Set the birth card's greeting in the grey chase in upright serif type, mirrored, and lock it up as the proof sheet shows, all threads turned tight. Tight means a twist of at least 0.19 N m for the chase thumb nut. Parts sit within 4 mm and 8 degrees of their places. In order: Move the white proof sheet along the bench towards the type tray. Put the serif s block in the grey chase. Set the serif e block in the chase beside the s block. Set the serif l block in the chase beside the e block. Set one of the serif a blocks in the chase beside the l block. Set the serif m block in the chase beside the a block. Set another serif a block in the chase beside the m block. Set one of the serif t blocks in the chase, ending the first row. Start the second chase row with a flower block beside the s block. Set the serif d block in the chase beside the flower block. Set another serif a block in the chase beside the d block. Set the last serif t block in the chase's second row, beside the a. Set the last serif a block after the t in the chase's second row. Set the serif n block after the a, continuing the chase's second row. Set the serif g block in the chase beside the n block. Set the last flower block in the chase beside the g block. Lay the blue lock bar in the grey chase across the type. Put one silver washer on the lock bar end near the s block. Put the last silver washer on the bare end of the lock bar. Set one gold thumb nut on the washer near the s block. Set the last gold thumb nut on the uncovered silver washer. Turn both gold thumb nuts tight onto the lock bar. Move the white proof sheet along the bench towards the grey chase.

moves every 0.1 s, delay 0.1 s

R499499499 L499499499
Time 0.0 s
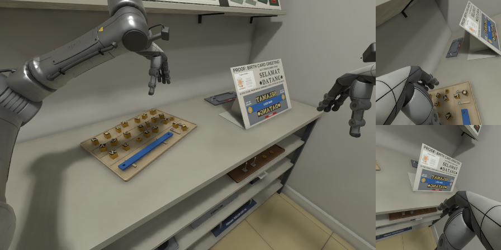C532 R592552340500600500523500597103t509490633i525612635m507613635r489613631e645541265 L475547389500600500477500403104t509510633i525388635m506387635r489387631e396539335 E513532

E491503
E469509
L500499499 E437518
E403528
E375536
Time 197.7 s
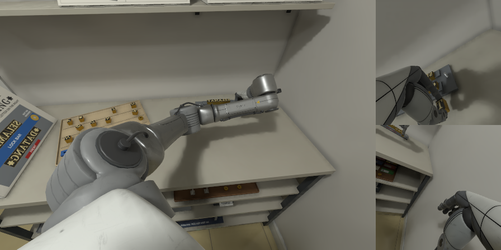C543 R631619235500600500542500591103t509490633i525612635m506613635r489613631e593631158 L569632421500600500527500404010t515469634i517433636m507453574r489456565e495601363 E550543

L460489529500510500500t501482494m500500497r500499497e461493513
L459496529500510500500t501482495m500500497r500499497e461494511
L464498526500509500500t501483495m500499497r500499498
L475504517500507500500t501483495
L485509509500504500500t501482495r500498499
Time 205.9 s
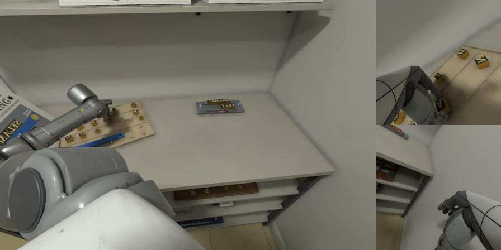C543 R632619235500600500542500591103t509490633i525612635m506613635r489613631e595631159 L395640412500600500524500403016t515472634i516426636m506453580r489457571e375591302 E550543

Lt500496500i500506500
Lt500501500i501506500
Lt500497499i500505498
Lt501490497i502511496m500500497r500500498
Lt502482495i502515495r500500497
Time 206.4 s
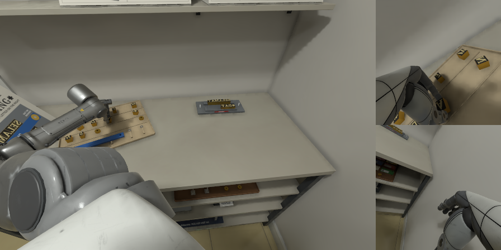C543 R632619235500600500542500591103t509490633i525612635m506613635r489613631e595631159 L395640412500600500524500403012t515471634i517432636m506453580r489457571e375591302 E550543

L500493498t501482495i502515495m500500496r500500497
L501484498t502482495m500500497r500500497
L508478495500493500500t501483495i502516495m500500497r500500497
L520477490500482500500t502483495m500500497r500500497e502500508
L532483485500472500500t502483495m500500497r500500497e508509516
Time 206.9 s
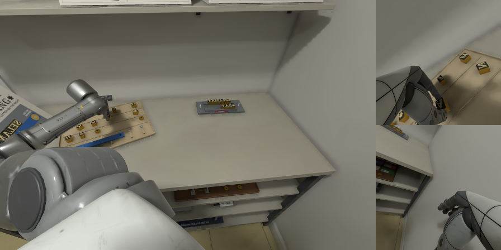C543 R632619235500600500542500591103t509490633i525612635m506613635r489613631e595631159 L397634410500600500531500405010t515469634i516433635m507453575r489456566e375589302 E550543

L540493481500464500500t502483495m500500497r500499497e516517526
L537504483499466500500t502483495m500500497r500499497
L527515488499475501500t502483495m500500497
L516520492499486501500t502483495m500500497r500499498
L506518495499494500500t502483495m500499497
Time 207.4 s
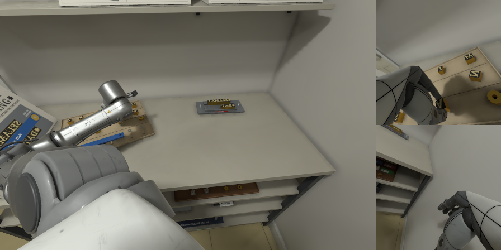C543 R632619235500600500542500591103t509490633i525612635m506613635r489613631e594631159 L413636403500600500574500433010t515469634i516433635m507452570r489455562e382598312 E550543

L502512498t501483495r500499499
Lt501483495r500499499
Lt501483495
Lt501483495
Lt501483495
L499499498t500491498i501508498
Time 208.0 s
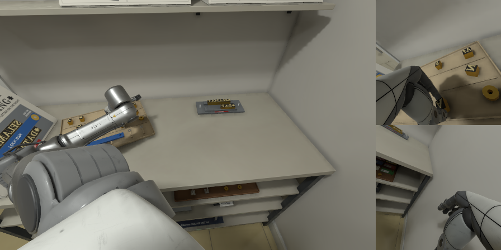C543 R632619235500600500542500591103t509490633i525612635m506613635r489613631e594632159 L414640403500600499576500435010t515469634i516433635m507451568r489454560e384601313 E550543

Lt500499500i500501500
Lt500501500i500499500
L500499499
Lt500501500i500499500
hold
Lt500504500i500496500
hold
Lm500500502r500501502
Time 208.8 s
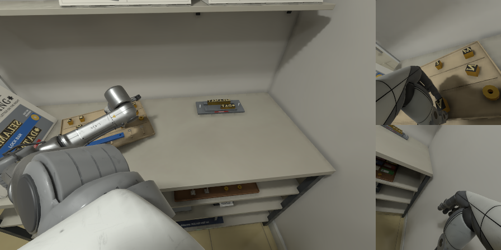C543 R632619235500600500542500591103t509490633i525612635m506613635r489613631e594632159 L414640403500600499576500435016t515473634i516428636m507451568r489454560e384601313 E550543

Lt500500499i500498500m500501506r500501506
Lt500499500m500502508r500501507
Lm500501507r500501506
Lm500499504r500501505
Lm500500502r500501504
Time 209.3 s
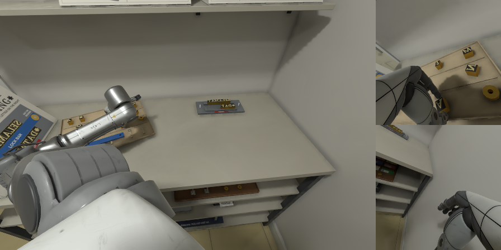C543 R632619235500600500542500591103t509490633i525612635m506613635r489613631e594632159 L414640403500600499576500435018t515473634i516425636m507453576r489456568e384601313 E550543

L500495499500502500500m500500502
L500487499501507500500m500500502
L499484499501517500500m500500502e486483489
L499487499500529500500m500500502e481477480
L500491498500539500500e480476474
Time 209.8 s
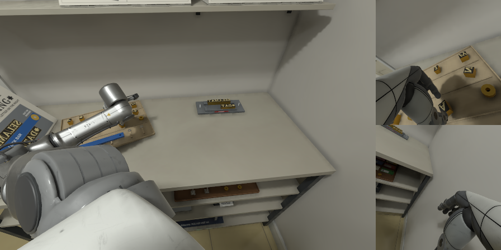C543 R632619235500600500542500591103t509490633i525612635m506613635r489613631e594631159 L414636403499600500563500422018t515473634i517425636m507453579r489456571e381598311 E550543

L500493498500543499500e481475472
L499495498500545499500e486484474
L499496499501546499500e493494480
L499497499501546499500e499506486
L499497499501546499500e499500496
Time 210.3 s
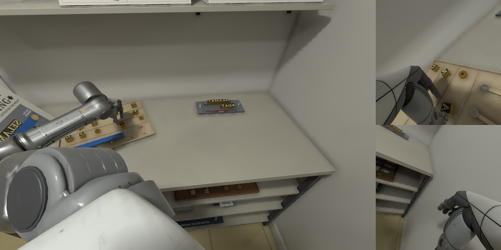C543 R632619235500600500542500591103t509490633i525612635m506613635r489613631e595632159 L414633403499600499488499401018t515473634i517425636m507453580r489456571e373588299 E550543

L499499499501546498500e501499506
L499499499500546499500e501492516
L500498499500546499500
L501498500500546499500
L501498500500546499500
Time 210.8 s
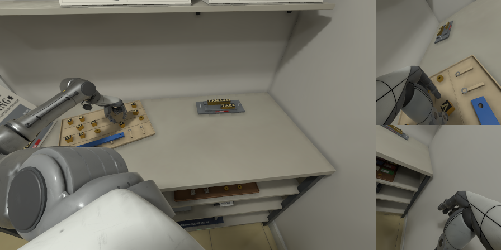C543 R632619235500600500542500591103t509490633i525612635m506613635r489613631e595631159 L414633402499600501418500443018t515473634i517425636m507453580r489456571e374585304 E550543

L500498499499546499500
L500498499499546500500
L501498499499546500500e518484545
L501499499499544500500
L500499499499541500500
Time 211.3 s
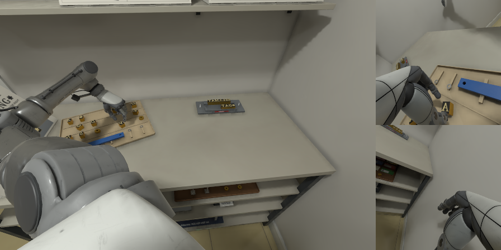C543 R632619235500600500542500591103t509490633i525612635m506613635r489613631e595631159 L414633402500600501403500522018t515473634i517425636m507453580r489456571e380580324 E550543

L500499499499534501500e517487529
L500500499499526501500e513482524
L499500498499516501500e508484516
L499500498500507500500
hold
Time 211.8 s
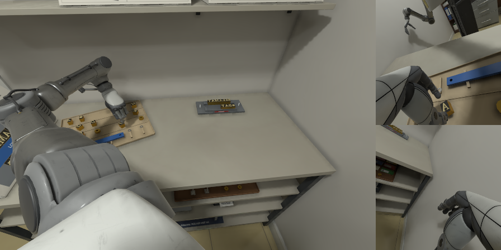C543 R632619235500600500542500591103t509490633i525612635m506613635r489613631e594631159 L414634402500600500424500565018t515473634i517425636m507453580r489456571e388573337 E550543

L500499499
hold
L501502499
L501507498500501500500
L501510498
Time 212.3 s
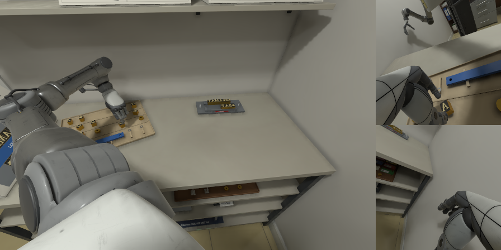C543 R632619235500600500542500591103t509490633i525612635m506613635r489613631e595631159 L414635402500600500424500565018t515473634i517425636m507453580r489456571e388573338 E550543

L500511499
L500508499
L500504499
L500501498
hold
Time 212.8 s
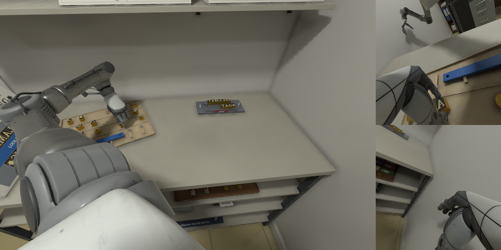C543 R632619235500600500542500591103t509490633i525612635m506613635r489613631e595631159 L415640402500600500425500566018t515473634i517425636m507453580r489456571e389576338 E550543

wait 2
Lt501497500i500505499
Lt501496500i500506499
Li500506500
Lt501497500
Lt501497500i500499500
Lt500495499i500505498
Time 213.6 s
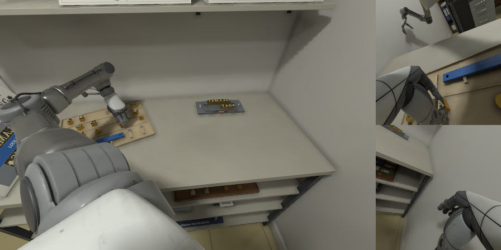C543 R632619235500600500542500591103t509490633i525612635m506613635r489613631e595631159 L415640402500600500425500566012t515470634i517430636m507453580r489456571e389576338 E550543

Lt501489497i502512496m500500497r500500497
Lt501485495i502517494
L500492499t501485495i503516495m500500496r500500497
L500481499t501485495i502516495m500500497r500500497e498485503
L508473503500496500500t501485496m500500497r500500497e498473504
L522471510500489500500t501485496m500500497r500500497e501475506
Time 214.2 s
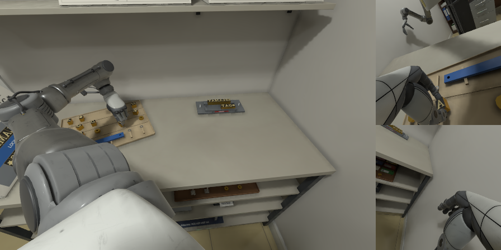C543 R632619235500600500542500591103t509490633i525612635m506613635r489613631e595631158 L415637402500600500425500566009t516468633i517432635m507453576r489456567e388573338 E550543

L538477518500480500500t501485496m500500497r500499497e505486509
L550488524500473500500t501484496m500500497r500499497e508501510
L557496528500469499500t501484496m500500497r500499497e510509511
L560498530501468499500t501484496m500500497e510508509
L560497529502467499500t501484495m500500497r500499498e510502511
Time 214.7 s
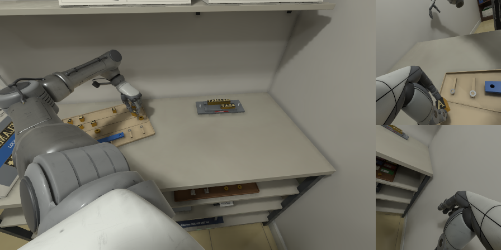C543 R632619235500600500542500591103t509490633i525612635m506613635r489613631e595631159 L435628413499600499406500533009t515468634i517432635m507453571r489455562e391568343 E550543

L561496527502467499500t501484495m500499498e510495511
L562497525502467499500t501484495r499499499e513490515
L564497523502466499500t501484495m500499499
L565498521502465499500t501485495r500499500
L565498518503465499500t501485495
